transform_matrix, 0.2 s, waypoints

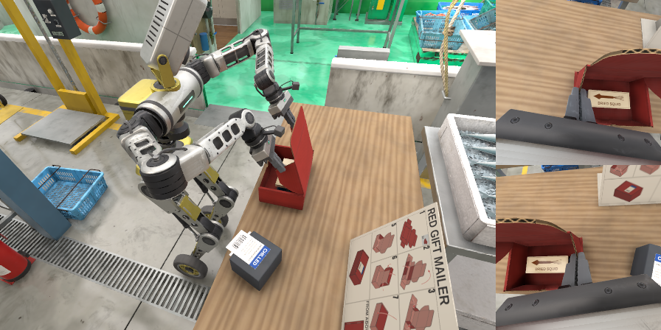R 481 -125 200, 57 5 -82, 14 -99 4, 2. L 481 120 199, 57 -5 -82, -15 -99 -4, 2. Base. Camera 590 -731 811, -25 67 -70, 96 29 -6
right matrix: 0.812 0.145 0.566 0.481 0.144 -0.988 0.046 -0.125 0.566 0.044 -0.823 0.200; gripper: 0.002
left matrix: 0.811 -0.150 0.565 0.481 -0.149 -0.988 -0.048 0.120 0.566 -0.045 -0.823 0.199; gripper: 0.002
base: 0.000 0.000 0.000

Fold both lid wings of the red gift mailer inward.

right matrix: 0.788 -0.038 0.614 0.469 -0.041 -0.999 -0.009 -0.115 0.614 -0.019 -0.789 0.188; gripper: 0.000
left matrix: 0.786 0.044 0.616 0.470 0.045 -0.999 0.013 0.110 0.616 0.017 -0.787 0.187; gripper: 0.000
